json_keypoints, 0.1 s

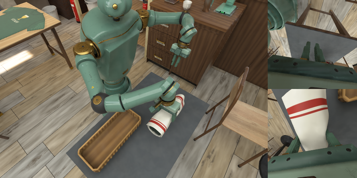R 611 -178 932, 15 1 -99, -99 1 -15, 70. L 451 165 941, 0 -34 -94, 100 1 0, 15. Base. Camera 711 -543 1605, -40 46 -80, 76 65 -1
{"right": {"points": [592.5, -179.2, 1051.1, 655.3, -178.3, 939.3, 565.9, -177.2, 925.7]}, "left": {"points": [451.1, 205.7, 1053.8, 468.3, 165.5, 940.7, 433.7, 165.3, 940.9]}, "base": [0.0, 0.0, 0.000]}

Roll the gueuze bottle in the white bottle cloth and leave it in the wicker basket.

{"right": {"points": [566.7, -223.0, 1053.0, 621.6, -222.7, 938.8, 541.1, -222.1, 928.9]}, "left": {"points": [450.4, 205.9, 1054.1, 467.7, 165.8, 941.0, 433.1, 165.6, 941.1]}, "base": [0.2, -0.2, 0.000]}
